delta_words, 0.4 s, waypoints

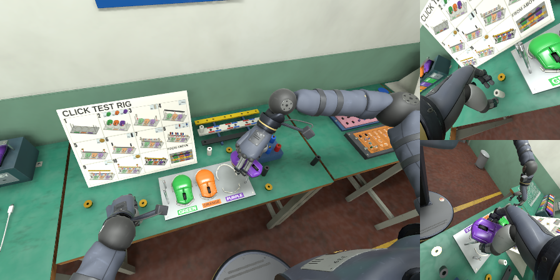R 153 567 335, 1 100 -1, -71 0 -70, 57, tips 15 9 125, 24 80 125, 7 83 125, -10 42 56, -22 42 51. L -209 674 204, 0 100 0, 45 0 -89, 32, tips 15 -23 124, 23 -70 125, 6 -70 125, -10 -40 66, -22 -39 60. Base. Camera 742, 4 79 61, 100 -5 0

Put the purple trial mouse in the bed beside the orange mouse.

R left 42 down 68 away 18 cw 17 close 15t501517499i499491499m500491498r500500500l501500500 L right 0 open 1t501500500i500500500m500500500r500500500l500500500 B500500500
